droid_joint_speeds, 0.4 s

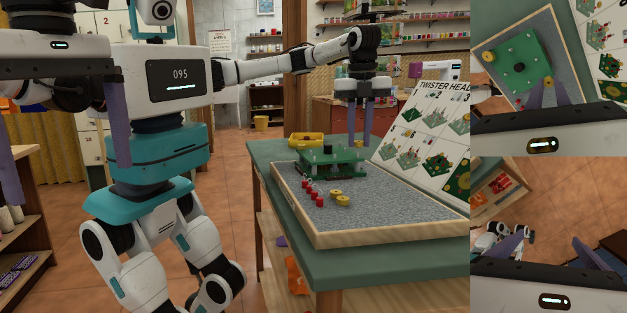R joints -3 109 24 117 -64 99 -147, 330 -386 218, 0 0 -100, 0 -100 0, 128. L joints 98 44 -89 85 -85 97 154, 522 261 129, 0 0 -100, 92 39 0, 26. Torso joints 271. Base. Camera 707 -564 333, -56 78 -28, 82 57 -6

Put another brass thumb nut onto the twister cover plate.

[0.00, 0.00, 0.00, 0.00, 0.00, 0.00, 0.00, 0.00, -0.02, 0.01, 0.00, -0.01, -0.01, -0.01, 0.01, 1.00, 0.001, 0.000, 0.000, 0.000]
